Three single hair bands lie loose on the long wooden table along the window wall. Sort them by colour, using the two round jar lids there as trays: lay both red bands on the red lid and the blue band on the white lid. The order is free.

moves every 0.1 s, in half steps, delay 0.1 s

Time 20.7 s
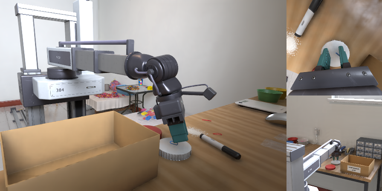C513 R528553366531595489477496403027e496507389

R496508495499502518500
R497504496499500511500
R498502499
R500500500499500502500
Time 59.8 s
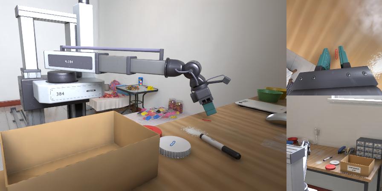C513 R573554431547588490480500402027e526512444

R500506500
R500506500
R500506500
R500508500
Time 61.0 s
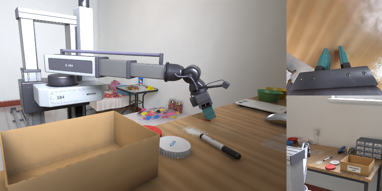C513 R572559431547588490480500402027e526516444

R500508500
R500506500
R500504500
R500500500
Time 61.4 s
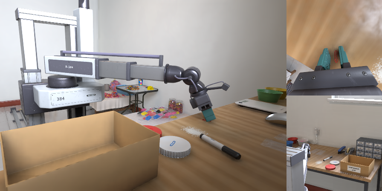C513 R572560431547588490480500402027e526518444

hold
hold
hold
hold
R500500500500500500480
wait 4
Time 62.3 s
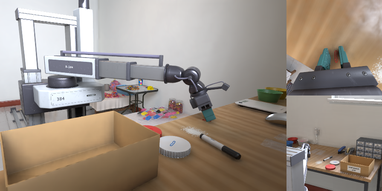C513 R572560431547588490480500402019e526518444

hold
hold
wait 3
R500496500
R500484500e500486500
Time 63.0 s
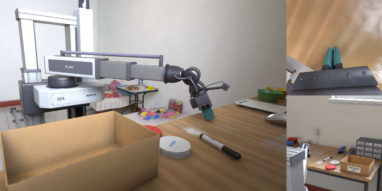C513 R572560431547588490480500402004e526518444

R500472500e500472500
R500466500e500466500
R500472500e500472500
hold
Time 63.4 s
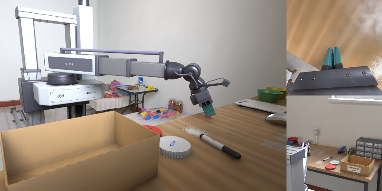C513 R572556431547588490480500402004e526513444

hold
hold
R480492487499500490500
R455482469497500480500
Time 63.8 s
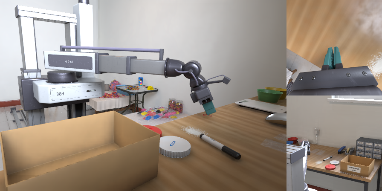C513 R572554431548587490480500402004e524512444

R430482453496500482500
R419488445497500489500
R414496440498500495500
R413498437
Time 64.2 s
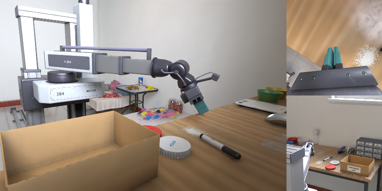C513 R561551423556582489480500402004e511512439

R413500437500502500500
R412500436
R412500436
R412502436499502502500
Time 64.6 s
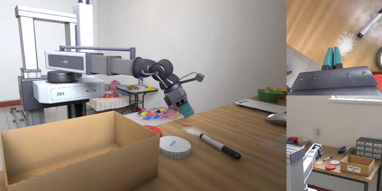C513 R543551410557581488480500402004e494512429

R413502437499504502500
R413502439
R412502436499504502500
R415504438501506503500
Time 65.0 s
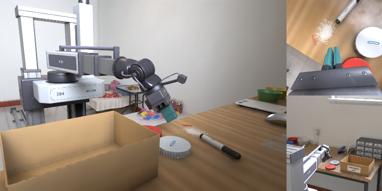C513 R523551396556582487478500402004e475512418

R432506449502506505500
R449510463501504510500
R471508478
R486504488
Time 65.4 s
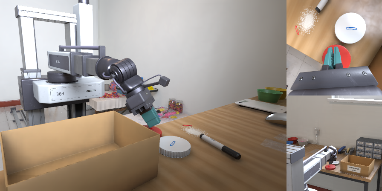C513 R510552386553584486475500403004e468512411

R496502495
hold
hold
hold
